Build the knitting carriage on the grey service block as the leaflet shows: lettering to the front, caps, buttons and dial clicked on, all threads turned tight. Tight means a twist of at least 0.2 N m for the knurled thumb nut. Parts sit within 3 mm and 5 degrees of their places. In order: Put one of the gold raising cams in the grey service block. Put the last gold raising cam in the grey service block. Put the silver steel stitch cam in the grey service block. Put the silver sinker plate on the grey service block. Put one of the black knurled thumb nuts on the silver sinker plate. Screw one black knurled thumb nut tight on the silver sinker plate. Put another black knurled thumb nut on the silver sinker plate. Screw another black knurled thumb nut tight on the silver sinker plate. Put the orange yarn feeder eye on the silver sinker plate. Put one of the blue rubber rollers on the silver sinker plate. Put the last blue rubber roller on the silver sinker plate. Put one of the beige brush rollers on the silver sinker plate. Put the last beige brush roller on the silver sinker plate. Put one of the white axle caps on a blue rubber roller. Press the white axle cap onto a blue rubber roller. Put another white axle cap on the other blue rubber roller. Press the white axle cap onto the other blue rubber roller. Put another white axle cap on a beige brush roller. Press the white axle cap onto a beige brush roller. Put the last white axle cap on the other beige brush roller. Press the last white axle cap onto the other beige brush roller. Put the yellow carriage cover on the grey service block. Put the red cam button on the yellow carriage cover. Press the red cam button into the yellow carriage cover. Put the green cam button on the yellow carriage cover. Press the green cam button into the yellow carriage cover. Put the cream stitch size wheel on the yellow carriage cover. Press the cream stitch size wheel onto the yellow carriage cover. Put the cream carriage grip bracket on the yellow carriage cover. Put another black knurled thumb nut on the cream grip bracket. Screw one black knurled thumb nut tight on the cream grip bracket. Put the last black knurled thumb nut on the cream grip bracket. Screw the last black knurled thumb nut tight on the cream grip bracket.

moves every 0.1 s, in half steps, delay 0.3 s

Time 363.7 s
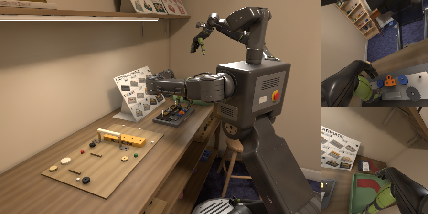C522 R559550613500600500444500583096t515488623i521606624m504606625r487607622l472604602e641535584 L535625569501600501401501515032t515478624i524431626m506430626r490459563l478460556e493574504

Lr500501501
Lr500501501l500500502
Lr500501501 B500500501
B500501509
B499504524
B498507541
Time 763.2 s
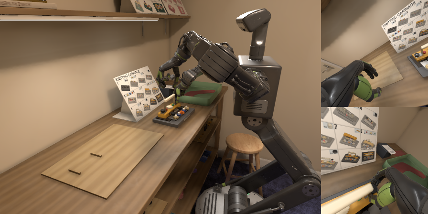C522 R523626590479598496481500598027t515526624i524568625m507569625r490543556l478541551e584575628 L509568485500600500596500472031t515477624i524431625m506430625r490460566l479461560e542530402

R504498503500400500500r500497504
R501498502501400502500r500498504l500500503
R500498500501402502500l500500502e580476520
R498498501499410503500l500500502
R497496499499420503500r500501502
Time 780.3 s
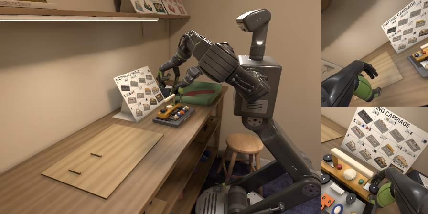C522 R524627590495598481405501531029t515525624i524569625m506569625r490540564l479540558e610567637 L509568485500600500596500472031t515477624i524431625m506430625r490460566l479461560e542530402

hold
hold
hold
Rt500505500i500495500m500495500
hold
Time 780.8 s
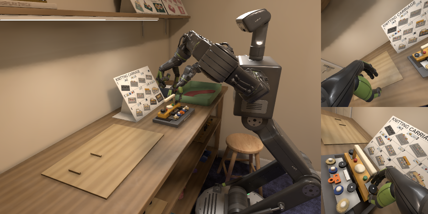C522 R523627590503598480401500488029t515525624i524569625m506569625r490540566l479539560e613564638 L509568485500600500596500472031t515477624i524431625m506430625r490460566l479461560e542530402

Rt500502500i500498500m500498500
Rt501509498i499496499m500496499r500501499l500500499
R502498499500498500500t501516495i499493498m500493497r500500497l501500497
Rt502519494i499491497m500491496
R501498497500506500500i499491497m500491496r500500497
R503498498500532500500t501517495r500500497l501500497
R505498497500556500500i499492498m500492497
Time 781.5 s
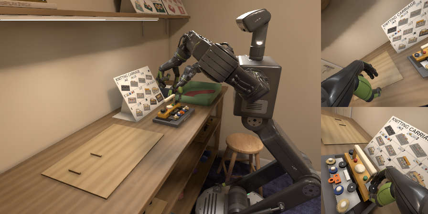C522 R523627590503598480401500488020t515530624i523565625m506566625r490540565l479539559e613564638 L509568485500600500596500472031t515477624i524431625m506430625r490460566l479461560e542530402

R505498497500570500500t502516495i499493498r500500497
R503498498500580500500t502514496m500492498r500500497l500500498
R503498498498588501500t502513496i498493498l500500498
R503496498498594501500t502512497i498494499m500493498r500501497l500501498
R503498496499598498500t503511497
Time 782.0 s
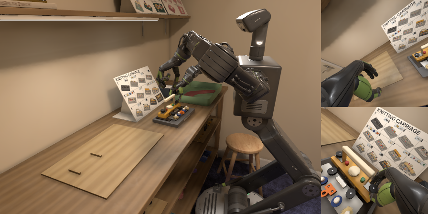C522 R524627590496598480403500523019t514531624i524564625m506566625r490540561l480539555e612565638 L509568485500600500596499472031t515477624i524431625m506430625r490460566l479461560e542530402

R503498496499600498500t502510498i499495499m499494498l500501499e393516459
R503498496500594500500t502508498i500496499m499496498r499501499l500501499
R503498498502560499500t502507499i500497499m500497499
Rt502505499i500498499r499502500l500501500
Rt502504499i499499499
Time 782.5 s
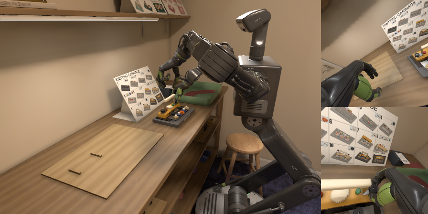C522 R523626590481598490456500590020t515530624i523564625m506565625r491541557l479540552e591570632 L509568485500600500596500472031t515477624i524431625m506430625r490460566l479461560e542529402

Rm500498499r500501501l500500501
Rt501504499r500500502l500500502
Rt501507498i500497499m500497499
Rt501503499i500498500m500498500r500500501l501500500
Rt500499500i500500501m500500501r500500499l500500499
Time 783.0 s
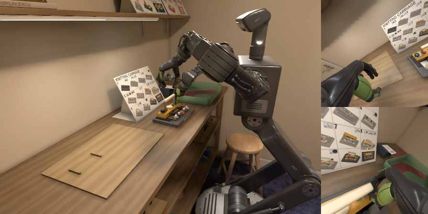C522 R524626590479598496480500598021t515529624i524565625m506566625r490542557l478541552e584572628 L509568485500600500596500472031t515477624i524431625m506430625r490460566l479461560e542529402

Rt500497500i500502500m500502500
Rt500496500i500504499m500504499
Ri500503499m500503499
Rm500502500r500500502l501500501
R500498500500478500500l500500502
R501498502500440500500r500497504l501498503e560480533
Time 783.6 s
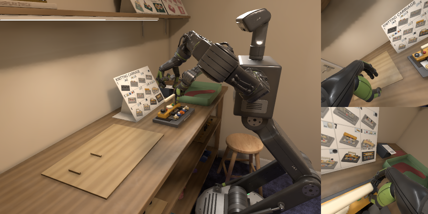C522 R524626590480598496480500598027t515526624i524568625m506568625r490542558l478541552e584572628 L509568485500600500596500472031t515477624i524431625m506430625r490460566l479461560e542529402

R502498503500412500500i500501501r500497504l501498503
R502498503500400500500r500498504l501499503
R501496502501400502500l501499503
R500496500499402503500r500500502l500500502e581482519
R500498500498408501500l500500502
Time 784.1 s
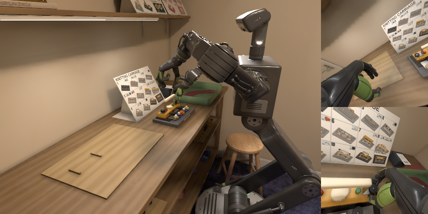C522 R523627590485598487438500578029t515525624i524569625m506569625r490539562l479539556e594569633 L509568485501600500596500472031t515477624i524431625m506430625r490460566l479461560e542530402

R498498501499420503500r500501501
R498496501499430503500r500501501
R497496499499446503500r500501501l500500501e501488502
R497496499499472503500
hold
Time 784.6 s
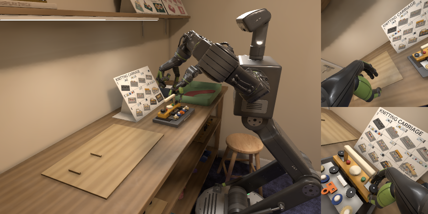C522 R524627590499598480400501506030t515525624i524570626m506569625r490540565l479539559e613565638 L509568485500600500596500472031t515477624i524431625m506430625r490460566l479461560e542530402

hold
hold
hold
Rt500504500i500495500m500496500
Rm500495500
Rt500504500
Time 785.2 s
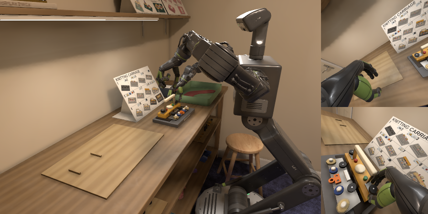C522 R523627590502598479401500488030t515525624i524570626m506569625r490540566l478539560e613564638 L509568485500600500596500472031t515477624i524431625m506430625r490460566l479461560e542529402

Rt500507499i499496499m500497499r500500499l501500499
Rt501515496i499493498m499494497r500500497l501500497
Rt501508498i499497499m500497499
R502498499500504500500t501508498i500497499m500496499r500500497
R503498498500526500500t501508498r500500497l501500497
R504498500500552500500i500496499
